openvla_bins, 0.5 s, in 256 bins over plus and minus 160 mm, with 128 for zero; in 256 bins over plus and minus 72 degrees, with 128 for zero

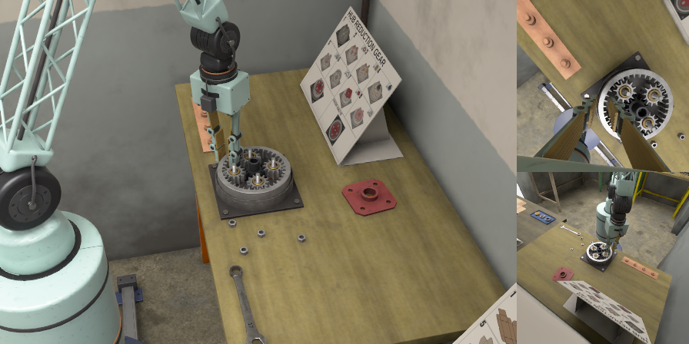R -81 -44 1695, 5 78 63, 84 31 -45, 29. Camera 1938, -1 -76 -65

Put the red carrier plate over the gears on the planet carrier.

129 121 121 128 128 128 42
